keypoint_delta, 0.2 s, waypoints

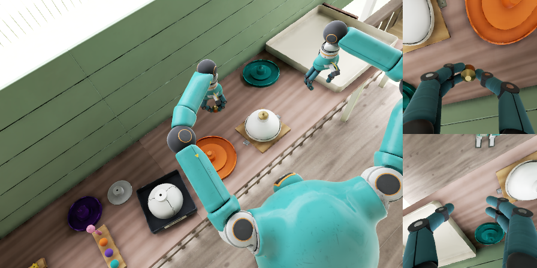R 340 847 750, -1 100 0, -97 0 -25, 59, tips 0 -39 146, 12 38 147, -12 37 147. L -90 927 735, 0 100 0, -95 0 -32, 17, tips 0 17 145, 12 -17 146, -12 -18 146. Base. Camera 2051, -13 83 54, 99 16 0

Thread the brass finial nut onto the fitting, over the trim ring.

R500500500505500500496500498t500500500i500500500m500500500 L538474491514500504486500494t500488495i500509497m500510497
